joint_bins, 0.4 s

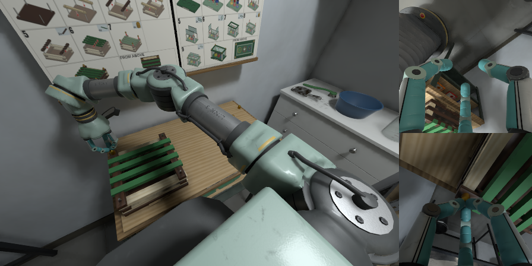R joints 96 -2 -101 57 -110 101 33, 581 49 274, 0 0 -100, -99 11 0, 3, tips 0 -10 146, 7 4 147, -9 5 147. L joints 120 88 -113 134 133 -115 -23, 301 403 297, 0 0 -100, 29 96 0, 49, tips 0 33 147, 28 -17 146, -28 -16 147. Torso joints 429. Base. Head -34 46. Camera 92 -42 715, 57 -40 -72, -57 -82 0

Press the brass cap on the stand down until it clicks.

121 127 127 124 126 123 128 1 128 131 128 126 127 127 131 126 127 127 127 128 126 127 129 127 88 128 128 128 128 128 128 128 128 128 128 128 128 128 128 128
